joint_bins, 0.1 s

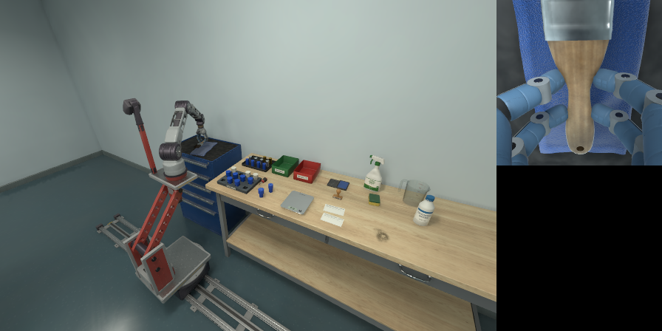R joints -31 52 73 0 55 -78, 764 354 148, 0 0 -100, -33 94 0, 23, tips 19 -19 146, 18 20 146, -18 18 146, -18 -18 145. Torso joints 572. Base. Camera -601 -1338 984, 68 55 -48, 61 -79 -5

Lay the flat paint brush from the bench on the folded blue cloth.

129 137 114 128 132 127 17 128 128 128 128 128 128 128 128 128 128 128 128 128 128 128 128
